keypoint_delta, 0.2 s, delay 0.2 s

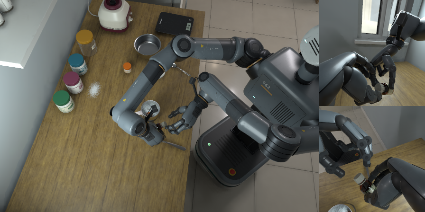R 16 994 386, 8 78 62, 57 48 -67, 24, tips 16 26 123, 25 68 124, 6 65 124, -14 43 56. L 74 948 399, -74 68 -5, 14 22 97, 46, tips 17 -16 124, 26 -78 125, 6 -78 125, -13 -40 67. Camera 1920, 3 89 45, 100 -3 0

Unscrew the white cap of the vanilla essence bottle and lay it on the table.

R500500500508507490492493510t505531488i499487496m500481491r500500500 L506506508498499492491486497t501500500i500500500m500500500r500500500
